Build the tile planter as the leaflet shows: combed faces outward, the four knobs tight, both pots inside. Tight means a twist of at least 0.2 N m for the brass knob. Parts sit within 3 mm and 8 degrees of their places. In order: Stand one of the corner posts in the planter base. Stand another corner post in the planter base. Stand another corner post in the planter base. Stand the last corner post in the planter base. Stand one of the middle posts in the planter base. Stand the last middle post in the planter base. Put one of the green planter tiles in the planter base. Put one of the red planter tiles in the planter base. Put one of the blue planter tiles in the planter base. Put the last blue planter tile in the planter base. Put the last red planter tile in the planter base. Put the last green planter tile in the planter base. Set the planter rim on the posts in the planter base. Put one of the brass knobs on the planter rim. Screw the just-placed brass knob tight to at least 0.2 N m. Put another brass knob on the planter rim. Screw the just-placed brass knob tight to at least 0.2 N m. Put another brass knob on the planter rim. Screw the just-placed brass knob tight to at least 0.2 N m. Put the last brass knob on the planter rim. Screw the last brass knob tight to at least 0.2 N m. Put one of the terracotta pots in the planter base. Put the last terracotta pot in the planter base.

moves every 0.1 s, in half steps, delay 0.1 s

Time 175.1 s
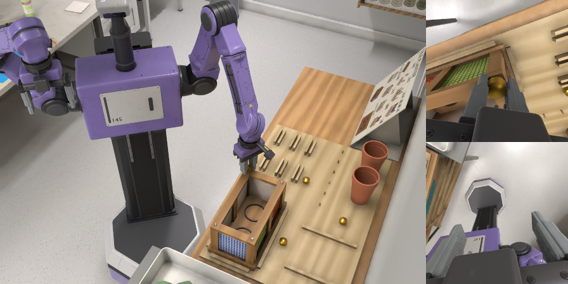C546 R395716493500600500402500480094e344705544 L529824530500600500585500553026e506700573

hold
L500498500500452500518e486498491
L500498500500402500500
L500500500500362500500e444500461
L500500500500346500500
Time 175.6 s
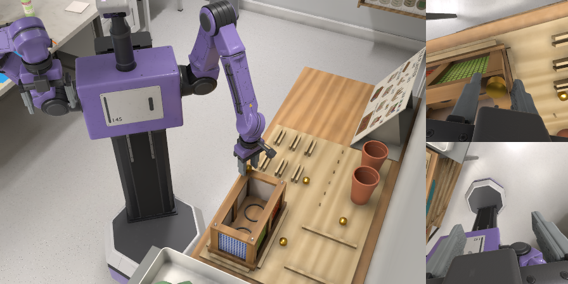C546 R395716493500600500402500480094e344705544 L529824530500600500579500561044e504700572

L500500500500340500500e427508450
L500500500500340500500
L500500500500338500500
L500500500500340500500
L500500500500340500500
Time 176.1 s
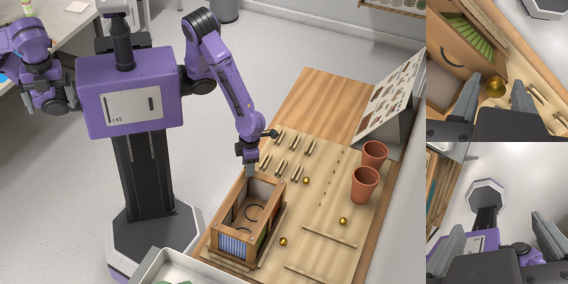C546 R395716493500600500402500480094e344705544 L529824531500600500474500597044e490702563

L500500500500340500500
L500500500500338500500
L500500500500340500500e471514479
L501500498500340500500e491506492
L501500498500340500500e500500500
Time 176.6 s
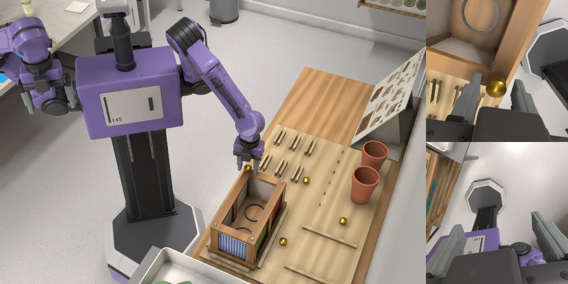C546 R395716493500600500402500480094e344705544 L529824531500600500402500520044e480706556

L500500500500338500500e500500500
L500500500498338499500e502498501
L500500500498338499500e502498501
L500500500497338500500e500500500
L500500500499338502500e497502497
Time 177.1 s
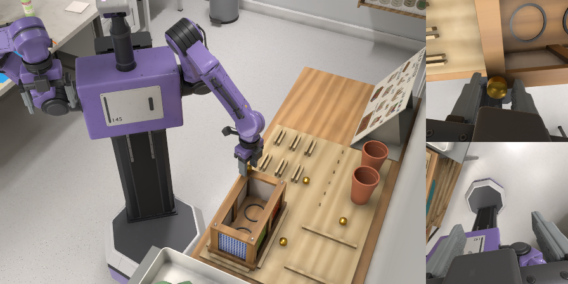C546 R395716493500600500402500480094e344705544 L529824530501600500430501428044e480706556

L500500500499338502500e500500500
L500500500500338500500e500500500
L500500500500338500500e500500500
L500498500500338500500e502498501
L500498500500356500460e506496505
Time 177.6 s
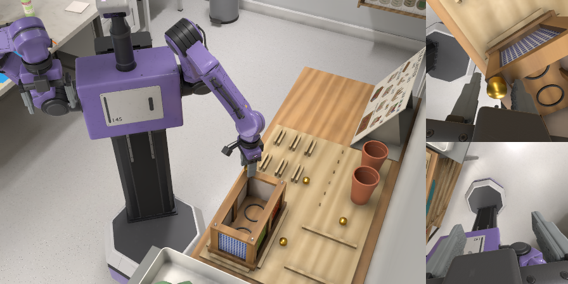C546 R395716493500600500402500480094e344705544 L529824530500600500544500410044e480706556

L500500500500438500460
L500500500500532500466
L499500502500608500500
L499500502500644500500
L499500502500658500500
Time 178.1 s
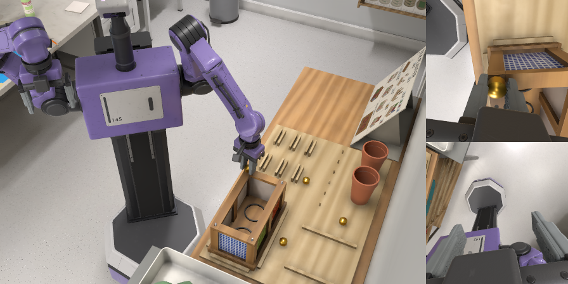C546 R395716493500600500402500480094e344705544 L529824530501600500569500428026e484704559

L499500502499660502500
L499500502500662503500
L499500502500662503500
L499500502502662501500
L499500502502662501500
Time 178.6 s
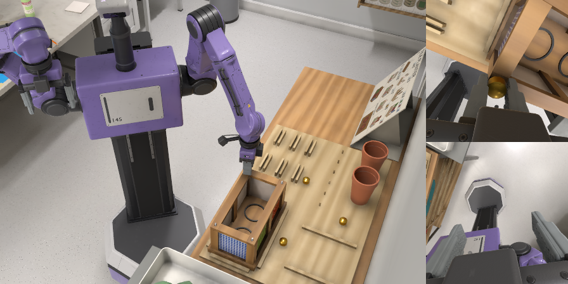C546 R395716493500600500402500480094e344705544 L529824530501600500468500405026e497700567

L499500502502662501500e545500530
L499500502502662501500e526502516
L500500503500662500500e509500505
L500500503500662500500e504500501
L500500503500662500500e501500498
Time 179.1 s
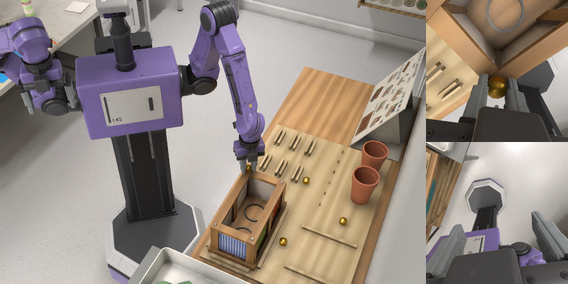C546 R395716493500600500402500480094e344705544 L529824530500600500403500477026e505700573

L500500503501662498500e500500500
L500500503501662498500e500502500
L500500503501662498500e498502499
L500500503501662498500e497500497
L502500501501662498500e497500497
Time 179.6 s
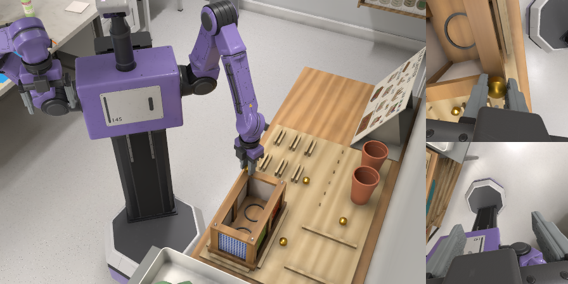C546 R395716493500600500402500480094e344705544 L529824530500600500445500584026e506700573

L502500501501662498500e497500497
L502500501500660500500e498500499
L502500501500660500500e498500499
L502500501500654500500e497500497
L502500501501612498500
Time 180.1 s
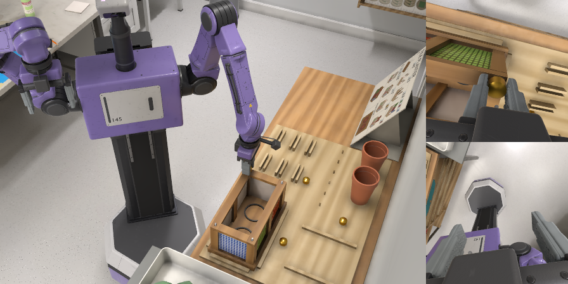C546 R395716493500600500402500480094e344705544 L529824530500600500550500586026e506700573

L502500501501566498500
hold
hold
hold
L502500501500500500500
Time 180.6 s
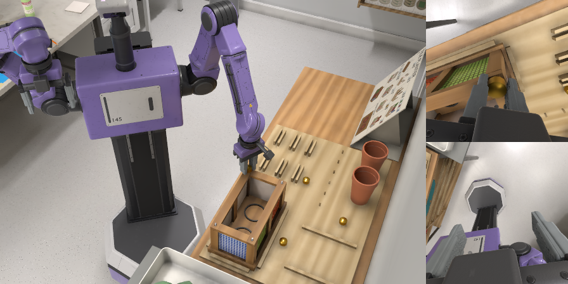C546 R395716493500600500402500480094e344705544 L529824530500600500586500552026e506700573

hold
hold
L502500501500452500518e488500493
L502500501500406500500
L502500501500368500500
L500500500500352500500e434502454
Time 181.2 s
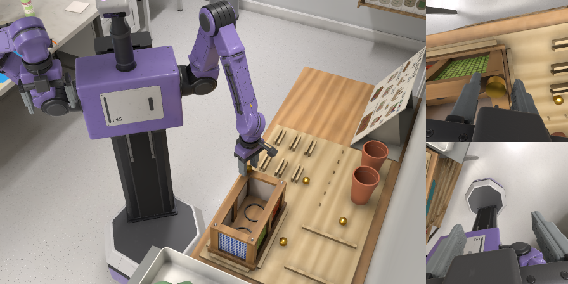C546 R395716493500600500402500480094e344705544 L529824531500600500568500574044e504700572

L498500499500348500500
L498500499500346500500
L498500499500346500500e434514454
L500500500500346500500
L500500500500348500500
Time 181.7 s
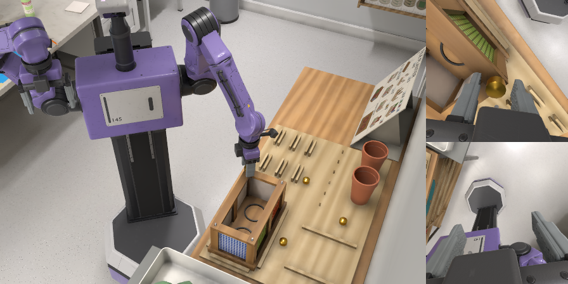C546 R395716493500600500402500480094e344705544 L529824531500600500469500595044e492701564

L501500498500348500500
L500500500500348500500
L501500498500346500500e465516476
L500500500500346500500e480510486
L500500500500346500500e493504496
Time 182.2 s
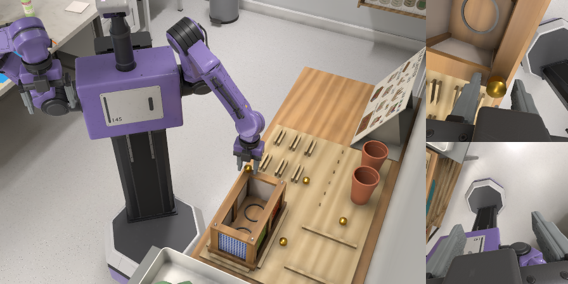C546 R395716493500600500402500480094e344705544 L529824530500600500402500520044e481705557

L500500500500346500500e498500499
L500500500498346499500e500500500
L500500500498346499500e500500500
L500500500499346502500e498500499
L500500500499346502500e498502499
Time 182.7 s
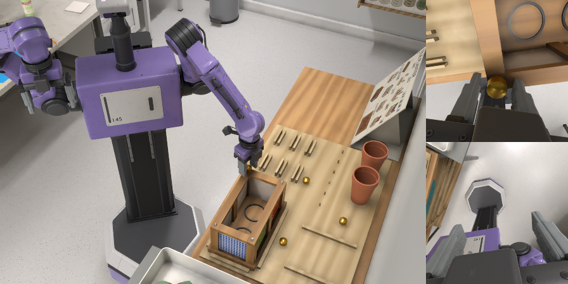C546 R395716493500600500402500480094e344705544 L529824530501600500435501424044e480706556

L500500500499346502500e502500501
L500500500500346500500e503498503
L500500500500346500500e502498501
L500500500500346500500e500498500
L500500500500346500500e500500500
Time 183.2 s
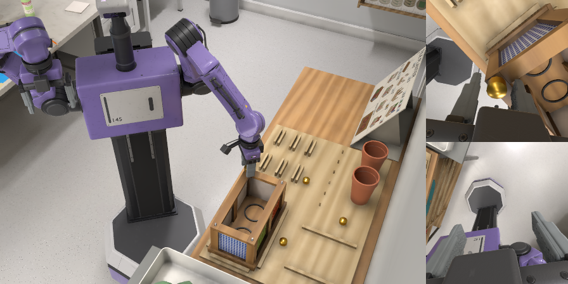C546 R395716493500600500402500480094e344705544 L529824530500600500534500406044e480706556

L500500500500346500500e500498500
L500500500500360500460e502498501
L502500501500440500460
L500500500500530500460
L500500500500602500500
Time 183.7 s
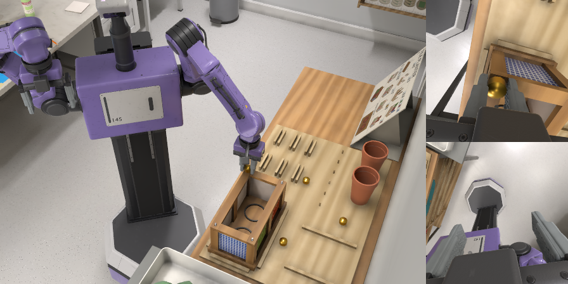C546 R395716493500600500402500480094e344705544 L529824530500600500592500461026e480706556

L500500500500636500500
L500500500500650500500
L500500500500652500500
L499500502499652502500
L499500502500654503500
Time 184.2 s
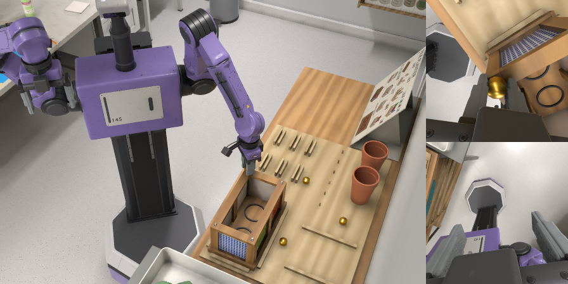C546 R395716493500600500402500480094e344705544 L529824530501600500524500403026e490702563

L499500502500654503500
L499500502502654501500
L499500502500652500500
L499500502500652500500e543500530
L499500502502652501500e523502516
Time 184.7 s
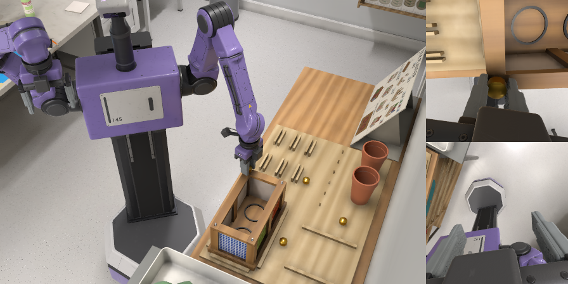C546 R395716493500600500402500480094e344705544 L529824530501600500435500424026e503700571

L500500503502652501500e509500505
L500500503502654501500e502500501
L500500503500654500500e500500500
L500500503500654500500e500500500
L500500503501654498500e500500500
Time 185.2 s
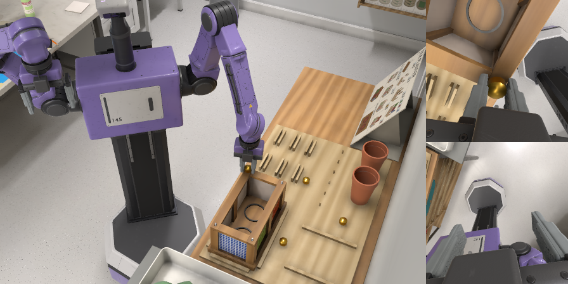C546 R395716493500600500402500480094e344705544 L529824530500600500405500530026e506700573

L500500503501652498500e500500500
L500500503501652498500e498500499
L502500501501654498500e497500497
L502500501500646500500e497500497
L502500501500608500500
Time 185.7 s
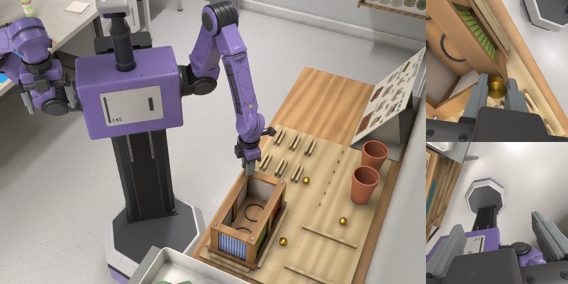C546 R395716493500600500402500480094e344705544 L529824530500600500478500598026e506700573

L502500501500562500500
hold
L499500502
hold
hold
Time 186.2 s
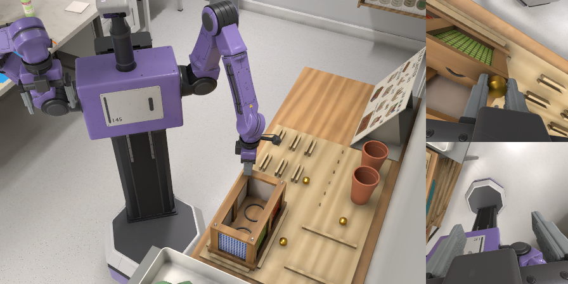C546 R395716493500600500402500480094e344705544 L529824530500600500514500599026e506701573

L499500502500548500500e497498497
L499500502500588500500e497498497
L499500502500586500500
L499498502500556500500
hold
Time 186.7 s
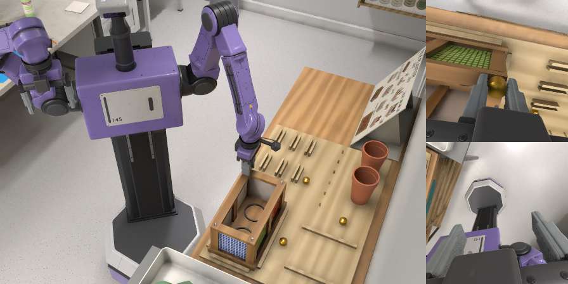C546 R395716493500600500402500480094e344705544 L529824530500600500545500589027e506700573

hold
hold
hold
L502498501500502500512
hold
hold
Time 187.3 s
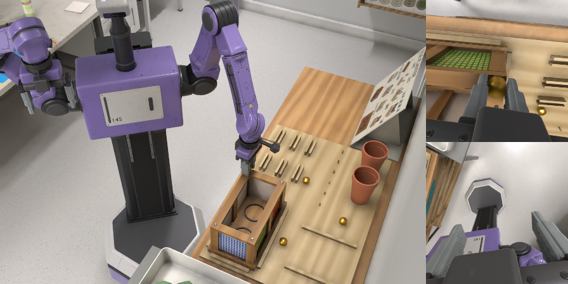C546 R395716493500600500402500480094e344705544 L529824530500600500554500584030e506700573

L500500500
L499496502e485498493
L499476502501500498500e427492479
L500450503501498498500e369494467
L506424502500490500500e336502463
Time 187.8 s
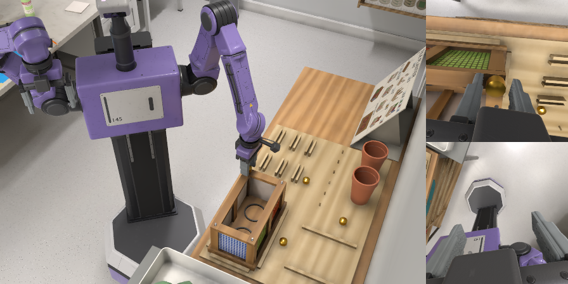C546 R396716493500600500402500480094e344705544 L529823531500600500554500584038e504700573

L513412500499476502503e345512468
L529434503497448500500e408514473
L550472508497418500500e469516462
L573512516499386502500e519520443
L587538523499366502500e544528422
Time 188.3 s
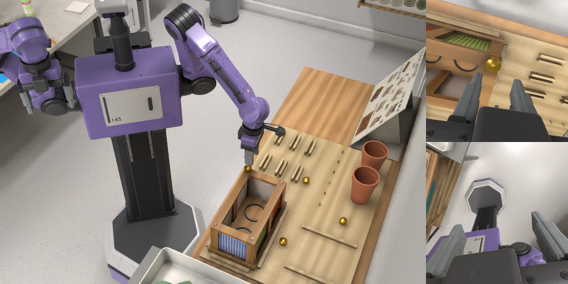C546 R394716493500600500402500480094e344705544 L533810532501600500533500594041e480701567

L593552525500354500500e558536413
L595558526501350498500e568544414
L594560528501348498500e575550419
L595560529501348498500e578556424
L598562529501346498500e582560433
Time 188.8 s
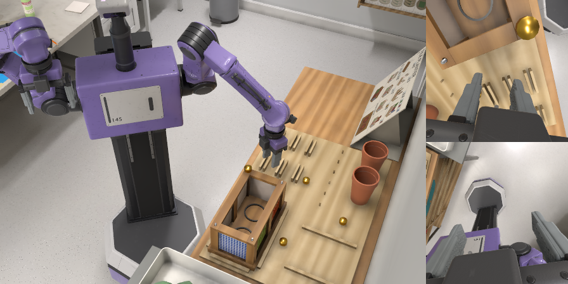C546 R395716493500600500402500480094e344705544 L551819536500600500441500581041e491708551

L598562529501346498500e584566439
L596562528501346498500e586568449
L595560529500348500500e587572458
L594560528500350500500e585574466
L591560528500354497500e583574475
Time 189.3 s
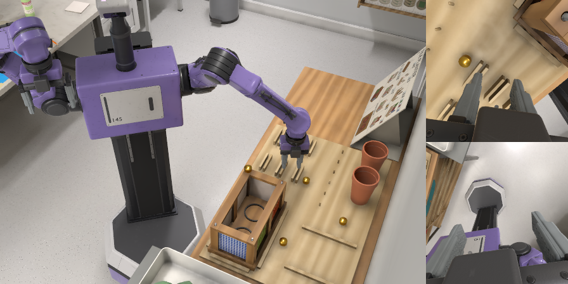C546 R395716493500600500402500480094e344705544 L568830540500600500400500499041e507721539

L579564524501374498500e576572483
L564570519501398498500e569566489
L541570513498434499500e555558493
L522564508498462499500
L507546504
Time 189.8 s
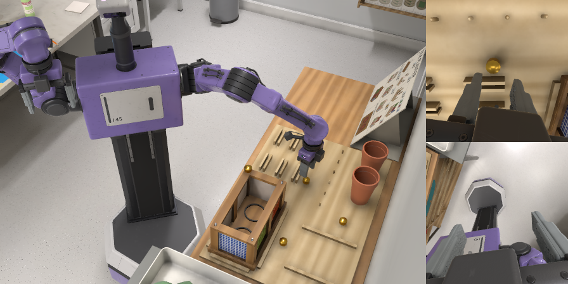C546 R395716493500600500402500480094e344705544 L585844544500600500440500420041e522735534

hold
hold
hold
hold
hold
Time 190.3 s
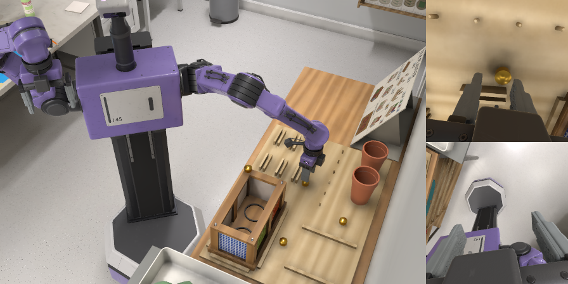C546 R395716493500600500402500480094e344705544 L586850545500600500446500416041e525738534

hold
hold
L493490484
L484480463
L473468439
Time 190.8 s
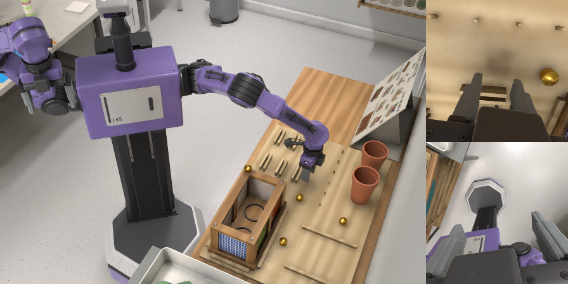C546 R395716493500600500402500480094e344705544 L586850545500600500446500416041e524738534

L464464424
L465478427
L473500439
L482524462e486520483
L491536480
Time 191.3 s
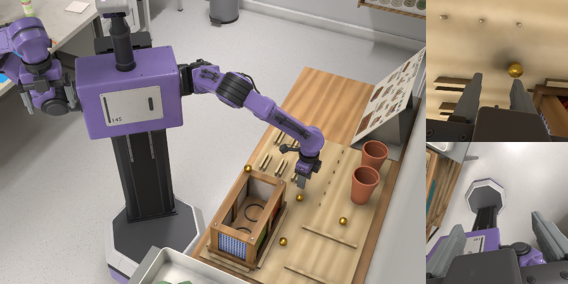C546 R395716493500600500402500480094e344705544 L579845532500600500446500416041e516735531

L496532492
hold
hold
hold
hold
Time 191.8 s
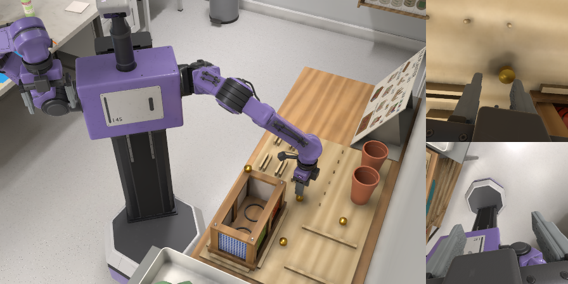C546 R395716493500600500402500480094e344705544 L578850529500600500446500416041e516739529

hold
L498484496
L495470491
L491470485
L491484485
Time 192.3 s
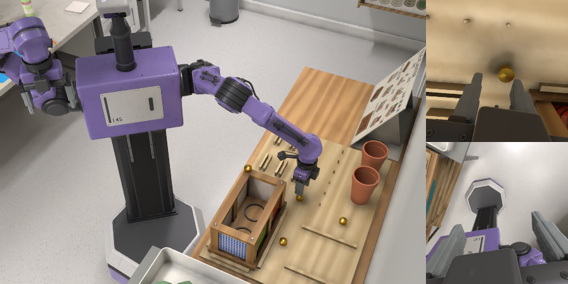C546 R395716493500600500402500480094e344705544 L578849529500600500446500416041e515738529

L495510488
L498528493
L500528497
hold
hold
